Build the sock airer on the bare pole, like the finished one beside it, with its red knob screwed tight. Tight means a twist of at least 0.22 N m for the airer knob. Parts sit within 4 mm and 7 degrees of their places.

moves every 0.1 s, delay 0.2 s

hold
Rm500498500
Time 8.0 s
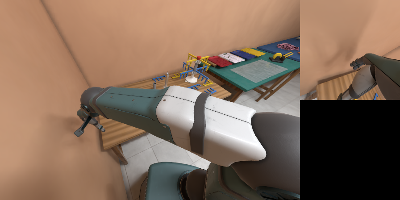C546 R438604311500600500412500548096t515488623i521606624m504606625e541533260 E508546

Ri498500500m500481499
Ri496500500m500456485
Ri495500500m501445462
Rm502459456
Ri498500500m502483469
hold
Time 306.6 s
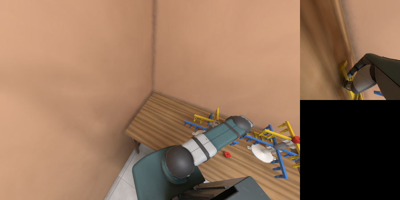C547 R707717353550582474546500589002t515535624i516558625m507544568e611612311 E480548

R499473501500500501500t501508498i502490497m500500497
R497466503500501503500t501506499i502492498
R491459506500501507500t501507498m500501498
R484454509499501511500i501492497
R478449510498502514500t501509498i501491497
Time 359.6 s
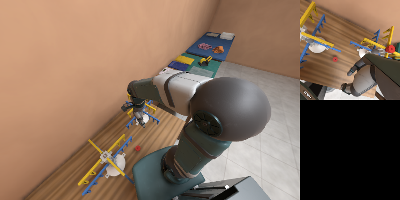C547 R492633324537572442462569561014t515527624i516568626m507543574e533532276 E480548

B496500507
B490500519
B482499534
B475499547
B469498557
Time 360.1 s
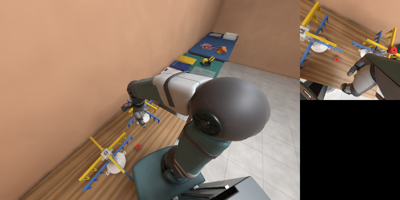C547 R492633324538572442462569561014t515527624i516568626m507543574e533532276 E480548

R500500499 B465498565
B462498571
R500500499 B460497574
B460497576
B461497572
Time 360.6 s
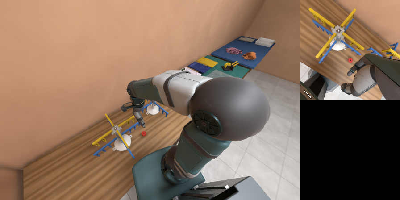C547 R492633324538572442462569561014t515527624i516568626m507543574e533532278 E480548

B463498566
B467498559
B473498551
B480499539
B487499524
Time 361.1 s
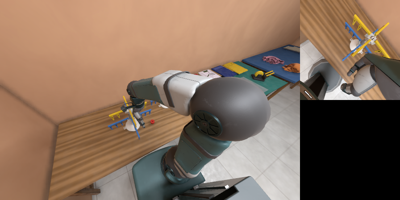C547 R492633324538572442462569561014t515527624i516568626m507543574e533532278 E480548

R501500502 B493499511
R501500502
hold
hold
hold
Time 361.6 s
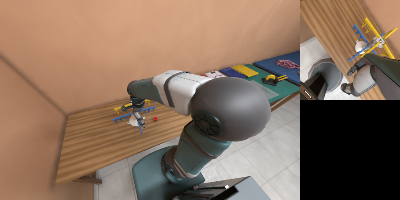C547 R492633324538572442462569561014t515527624i516568626m507543574e533532276 E480548

hold
R506510508502501501500t500490500i500509500 B500500500
R512521516503502503500t500483500i500517500
R519530521505504504500
R524535522507504504500
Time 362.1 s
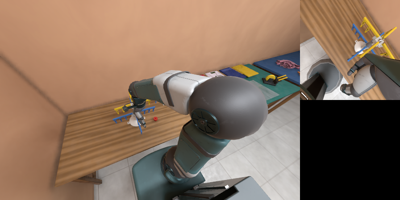C547 R494636326536574443461568563021t515522625i516573626m506543574e533532277 E480548

R529540524509505505500
R531542527511506505500
R530544532513507504500t500499500
R527543536514507504500
R520542541515508504500
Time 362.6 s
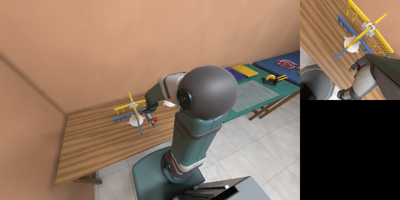C547 R507657340525584451463555575039t515510624i515585626m506543574e529533286 E480548

R513541545516509504500
R508540548517510505500
R506539548517510505500
R506538544517509505500
R506536539516508505500
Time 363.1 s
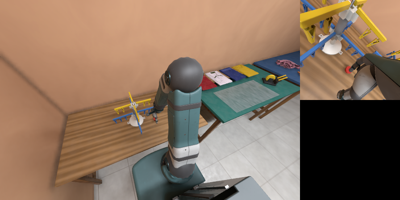C547 R514679363511595472474530592040t515509624i515585626m506543574e527540310 E480548

R506531531514507504500
R506526524512506504500
R506520517510505503500
R504515512507503502500
R502508506504502501500
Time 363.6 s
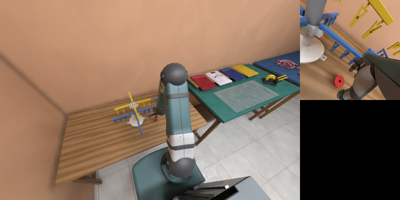C547 R516696381502600495486505599040t515509624i515585626m506543574e526556333 E480548

R501502502
hold
hold
R500511500
R500521500
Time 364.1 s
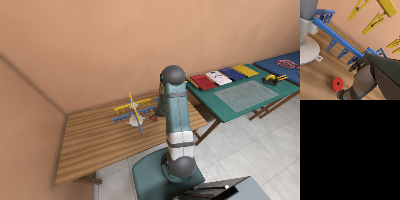C547 R517699384500600500488500599040t515509624i515585626m506543574e527560337 E480548

R500525500
R500522500
R500517500
R500512500
R500508500
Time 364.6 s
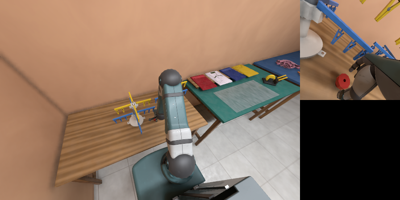C547 R517709384500600500488500599040t515509624i515585626m506543574e526568344 E480548

R500506500
hold
R500501500
R500500500
hold
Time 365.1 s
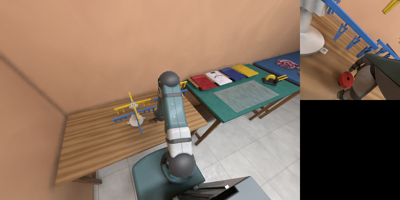C547 R517713384500600500488500599040t515509624i515585626m506543574e525572346 E480548

Rt500505500i500496500
hold
Ri500496500
Rt500504500i500495500
Ri500495500
Rt500503500i500495500
Rt500504500i500495500
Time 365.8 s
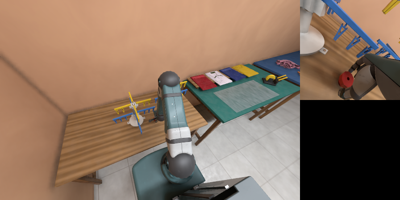C547 R517713384500600500488500599032t515514624i516580626m506543574e525572346 E480548

Rt500504500i500495500
Rt500504500i500494500
Rt500504500i500494500
Rt500501500i500498500
Rt500507499i500493498m500500499
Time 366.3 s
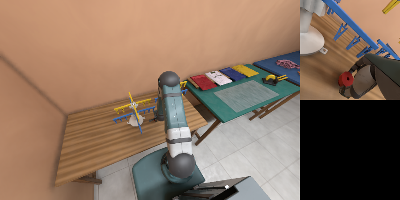C547 R517713384500600500488500599024t515519624i516572626m506543574e525572346 E480548

Rt501514497i501487496m500500497
Rt501518496i502484495
Ri502485496m500500497
Rt501518496i502483496m500500497
Rm500500497
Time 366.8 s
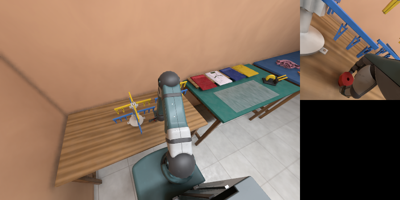C547 R517713384500600500488500599021t515521624i515569625m507543572e525572346 E480548

Rt502517496m500500497
hold
R500498500m500500497
R500491500
R500483500m500500497
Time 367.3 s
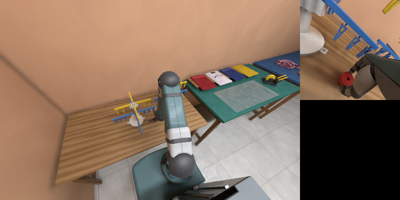C547 R517713384500600500488500599020t515521624i515570625m507543567e525572346 E480548

R500474499
R498467498
R492463488500498500500m500501499
R486460477500495500500
R483455472500494500500
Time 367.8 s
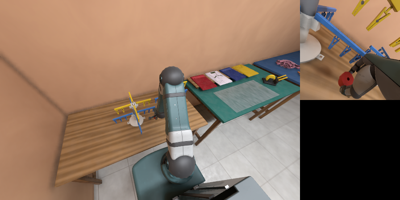C547 R517700383500600500488500599021t515521624i515570625m507543564e526563339 E480548

R484449474500494500500
R488442486
R493437498
R494435503499499500500
R492436503499498500500
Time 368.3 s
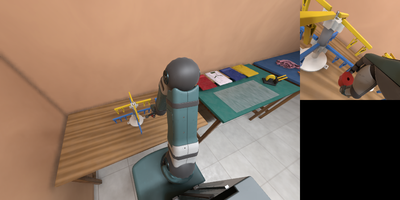C547 R510673372500600501479499598021t515521624i515570625m507544563e526542313 E480548

R480442505499495500500
R466450510500492500500
R452465516500489500500
R444479519500488500500
R443490516499489500500
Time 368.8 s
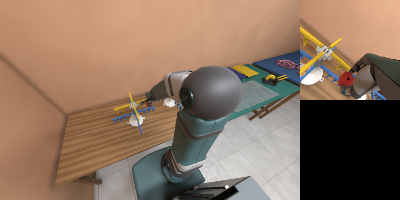C547 R499642376500600500470500596021t515521624i515570625m507544563e531533286 E480548

R446495512500490501500
R455500507500492501500
R465504504500494501500
R480511501
R492514500
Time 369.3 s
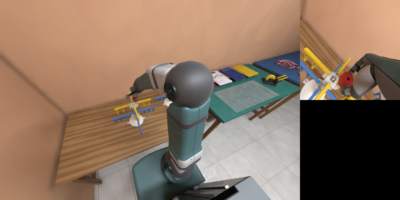C547 R473638383501600499454501589021t515521624i515570625m507544563e524535294 E480548

R498510499501499500500t501517496m500501499
hold
hold
hold
R499505501499502501500
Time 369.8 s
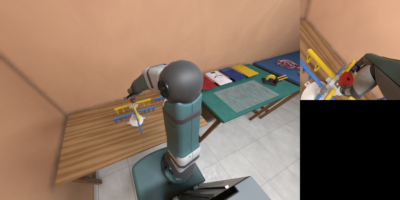C547 R470643383500600500451500587021t515521624i515570625m507545562e521536298 E480548

R499510502499503502500
R499510502
R500508501
R500506500
R500506500
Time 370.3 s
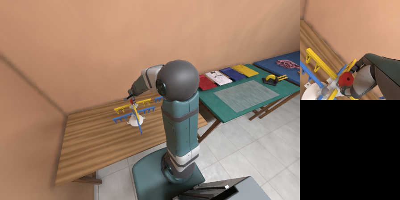C547 R469646383499600499454500589021t515521624i515570625m507545562e520537300 E480548

R500506500
R500506500
hold
hold
hold
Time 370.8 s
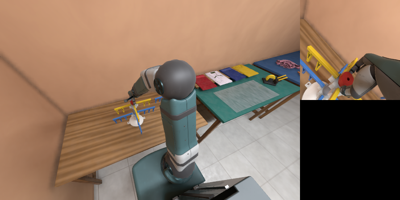C547 R469649383499600499454500589022t515521624i515569625m507545562e519538302 E480548

Rt500513498i502487497
Rt500505499i501496499
Rt500499500i500501500
Rt500497500i500503500
Rt500495500i500505500
Rt500495500i500508500m500499505
Rt500497500i500505500m500498507
Rt501500500m500499508
Rm500500506
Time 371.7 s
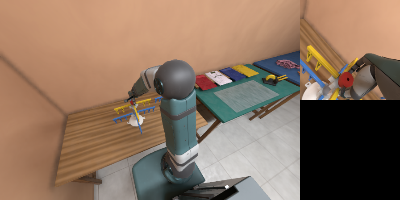C547 R469649383499600499454500589031t514515624i515577625m507544565e519538302 E480548

Rm500500505
R499500498t500501500
R493500483500495499500
R489500471501492498500
R501499487501497499500
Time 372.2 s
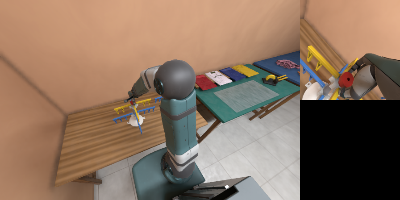C547 R469649382499600499453500588030t515515624i515578625m507543574e519538302 E480548

R517499510500504500500
R529500517500508500500
R533500515500508500500i498493499
R515500522500505500500i499491499
R491500532i500494500
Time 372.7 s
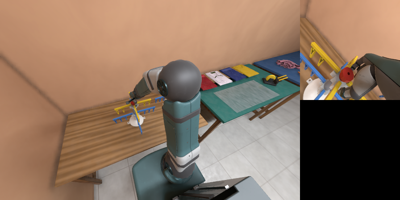C547 R474649380500600500454500589033t515516624i515583625m507543574e521537299 E480548

R478501517500497500500i500500501
R476500491500494500500
R472498482501493500500
R469499486500493500500t507503501
R486500479500495500500t507507501
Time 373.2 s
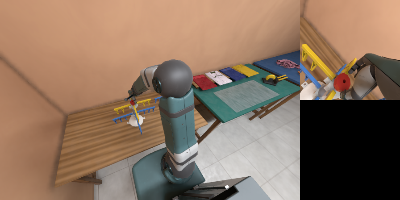C547 R468649385500600500451500587034t510512624i515577626m507543574e517539304 E480548

R510500469t504507500
R524498484500503501500t501502500
R525499509500507501500t499500500
R528502518499508500500t498499500
R534501515499508500500i499495499
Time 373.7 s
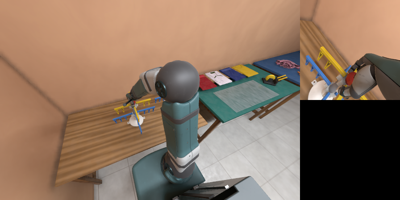C547 R468649378500600501449499586031t517517625i516581626m507543574e519537299 E480548

R516500522500505500500i499493499
R491500531500501500500
R478502516500497499500i500499500
R476500492500494500500i501501500
R472498483501493500500
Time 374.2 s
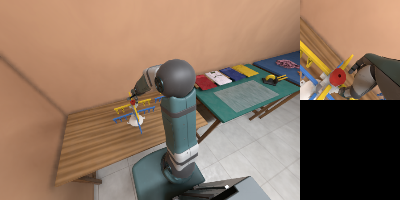C547 R473649389500600500456500590029t515516625i515577625m507543574e520539304 E480548

R469499486501493500500t507503500i500501500
R486500479500495500500t508507499
R510500469t505507499
R523498484500503501500t500502500
R525499508500507501500
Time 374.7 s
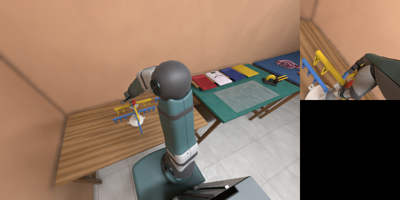C547 R464650379501600500446500584030t517516624i515578625m507543574e517539302 E480548

R529502518499508500500t498499500
R533501515499508499500t499499500i499494500
R516500522i499492500
R491500531
R478502516500497500500i500499500
